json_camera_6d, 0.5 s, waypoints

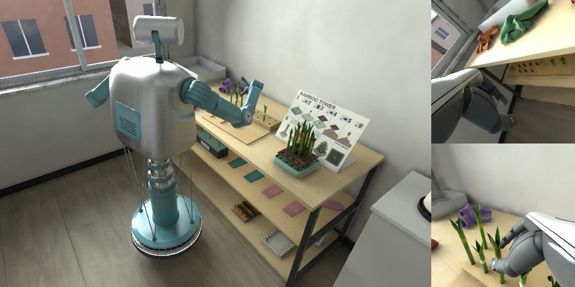R 179 -323 1740, -57 32 76, 62 -44 65, 12, tips 15 27 124, 15 66 126, 6 43 74. L -500 -326 1880, -2 82 57, -6 57 -82, 12, tips 15 -27 124, 15 -67 125, 6 -43 74. Base. Camera 879, 2 -82 -57
{"right": {"position": [0.179, -0.323, 1.740], "rotation": [-0.540, -0.840, -0.051, 0.620, -0.437, 0.652], "gripper": 0.012, "thumb": [0.015, 0.027, 0.124], "index": [0.015, 0.066, 0.126], "middle": [0.006, 0.043, 0.074]}, "left": {"position": [-0.500, -0.326, 1.880], "rotation": [0.998, 0.052, -0.041, -0.064, 0.571, -0.818], "gripper": 0.012, "thumb": [0.015, -0.027, 0.124], "index": [0.015, -0.067, 0.125], "middle": [0.006, -0.043, 0.074]}, "base": [0.000, 0.000, 0.000]}

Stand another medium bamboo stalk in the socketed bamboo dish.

{"right": {"position": [0.179, -0.323, 1.741], "rotation": [-0.541, -0.840, -0.051, 0.620, -0.438, 0.651], "gripper": 0.005, "thumb": [0.015, 0.032, 0.124], "index": [0.016, 0.060, 0.126], "middle": [0.006, 0.043, 0.074]}, "left": {"position": [-0.500, -0.326, 1.880], "rotation": [0.998, 0.053, -0.041, -0.064, 0.572, -0.818], "gripper": 0.013, "thumb": [0.016, -0.028, 0.124], "index": [0.015, -0.066, 0.125], "middle": [0.006, -0.043, 0.074]}, "base": [0.000, 0.000, 0.000]}
